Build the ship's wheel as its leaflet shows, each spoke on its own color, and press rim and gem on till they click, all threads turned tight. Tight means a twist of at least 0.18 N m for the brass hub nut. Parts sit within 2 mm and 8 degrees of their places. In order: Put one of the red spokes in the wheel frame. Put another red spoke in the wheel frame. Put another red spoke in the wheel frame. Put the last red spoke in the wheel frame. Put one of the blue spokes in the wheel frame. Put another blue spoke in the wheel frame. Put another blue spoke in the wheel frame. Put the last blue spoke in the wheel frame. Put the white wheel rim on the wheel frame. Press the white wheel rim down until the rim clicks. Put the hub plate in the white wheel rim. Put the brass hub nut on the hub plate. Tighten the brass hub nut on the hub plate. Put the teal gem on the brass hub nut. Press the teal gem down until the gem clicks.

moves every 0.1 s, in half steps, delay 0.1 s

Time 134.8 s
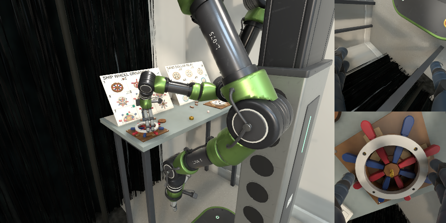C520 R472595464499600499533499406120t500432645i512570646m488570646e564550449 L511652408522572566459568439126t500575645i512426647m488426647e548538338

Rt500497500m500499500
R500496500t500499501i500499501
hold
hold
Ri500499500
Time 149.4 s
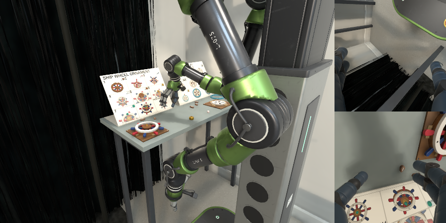C520 R501585508464592485435464433072t500455646i512544647m488544647e578553460 L511652408522572566459568439126t500575645i512426647m488426647e548538338

R557500576487598525500
R555500575487598525500
R554500577489598526500
R553504576492600525500
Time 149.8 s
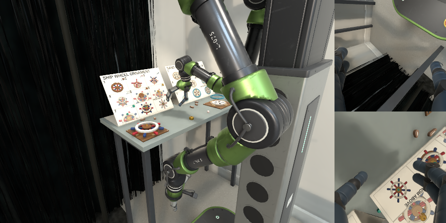C520 R510585521447585504416448481072t500455646i512544647m488544647e584553459 L511652408522572566459568439126t500575645i512426647m488426647e548538338

R554522574493600524500
R552540573494598522500
R547548565490588513500
R539544556486574503500
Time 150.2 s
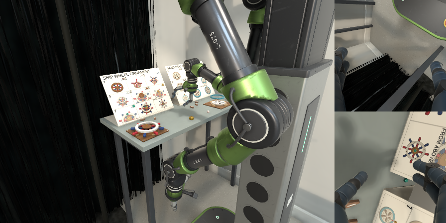C520 R518587534446578532428437530072t500455646i512544647m488544647e588554457 L511652408522572566459568439126t500575645i512426647m488426647e548538338

R525530540484554495500
R515520525483536490500
R508510514
hold
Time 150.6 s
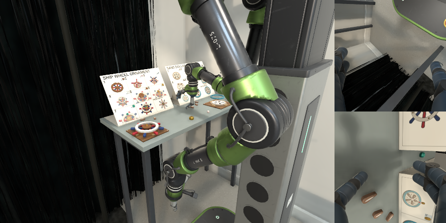C520 R524594543459581543444441558072t500455646i512544647m488544647e586554460 L511652408521572566459568439126t500575645i512426647m488426647e548538338

hold
hold
hold
hold
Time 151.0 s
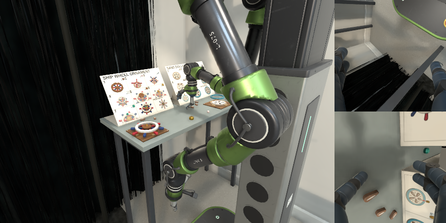C520 R524594543463583542445444562072t500455646i512544647m488544647e585553462 L511652408522572566459568439126t500575645i512426647m488426647e548538338

hold
R499500497
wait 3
Rt500510500
Rt500522501
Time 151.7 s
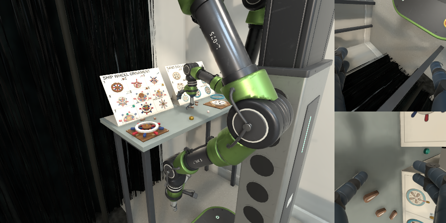C520 R524595543463583542445444562071t500455646i512544647m488544647e585553462 L511652408522572566459568439126t500575645i512426647m488426647e548538338

Rt500524499
R501498498t500530492
Rt500530488
Rt500528485
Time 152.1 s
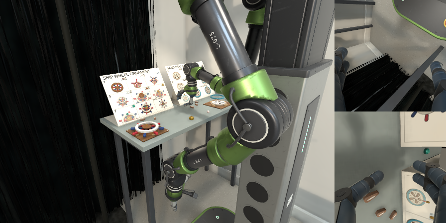C520 R524595543463583542445444562040t500487642i512544647m488544647e585553462 L511652408522572566459568439126t500575645i512426647m488426647e548538338

Rt500524485
Rt500520485
Rt500518487
Rt500513490
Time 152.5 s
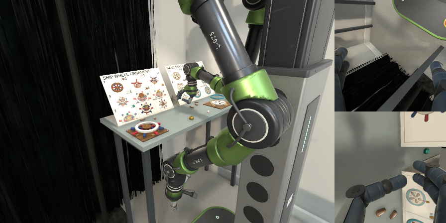C520 R524594543463583542445444562010t500517624i512544647m488544647e585553462 L511652408522572566459568439126t500575645i512426647m488426647e548538338

hold
hold
hold
R493500508498500499500
R485504517
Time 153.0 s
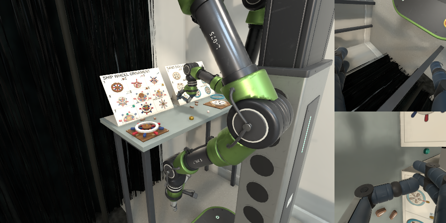C520 R524594543463583542445444562000t500527616i512544647m488544647e585553462 L511652408522572566459568439126t500575645i512426647m488426647e548538338

R468512534496500495500
R455520548494500494500
R444526562492500493500
R438530568492500493500
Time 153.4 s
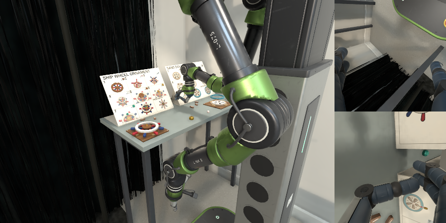C520 R520596548464584540444446563000t500527616i512544647m488544647e580552468 L511651408521572566459568439126t500575645i512426647m488426647e548538338

R437528570492500493500
R440522565494500494500
R447516557496500495500
R457512549497500498500
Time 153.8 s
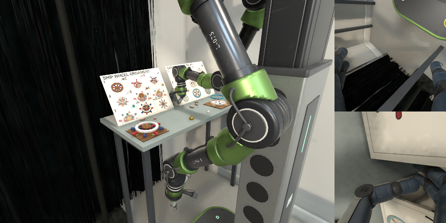C520 R510602559468588536441452565000t500527616i512544647m488544647e569545482 L511652408522572566459568439126t500575645i512426647m488426647e548538338

R470512535
R479514523
R488520512
R495520504
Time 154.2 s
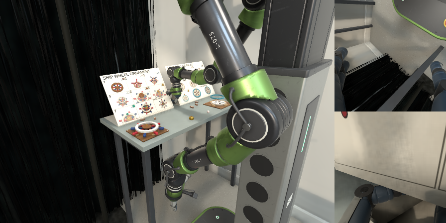C520 R503604566469588535441453566000t500527616i512544647m488544647e562539490 L511652408522572566459568439126t500575645i512426647m488426647e548538338

R500516500
hold
hold
hold
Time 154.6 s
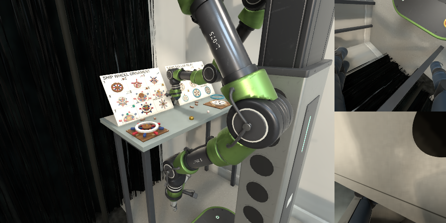C520 R503607567469588535441453566000t500527616i512544647m488544647e562539491 L511652408522572566459568439126t500575645i512426647m488426647e548538338

hold
R502498497
R506498494
R508498491
R513498487
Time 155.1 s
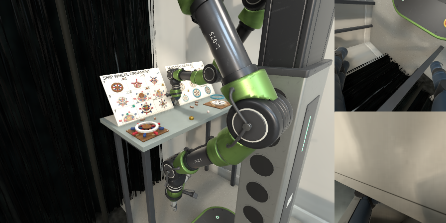C520 R503607567469588535441453566000t500527616i512544647m488544647e562539491 L511652408522572566459568439126t500575645i512426647m488426647e548538338

R521500477
R528500468
R535498461
R542498453
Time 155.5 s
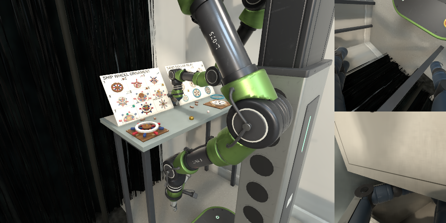C520 R507607563469588535441453566000t500527616i512544647m488544647e565542488 L511652408522572566459568439126t500575645i512426647m488426647e548538338

R545498448
R549500445
R550500444
R550500444
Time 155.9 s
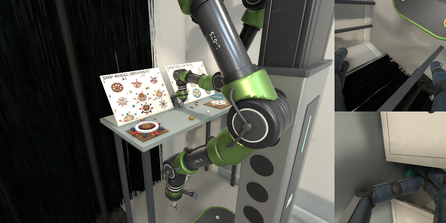C520 R514607555468588535441453566000t500527616i512544647m488544647e572547479 L511652408522572566459568439126t500575645i512426647m488426647e548538338

R549500445
R546500446
R543500451
R538498455
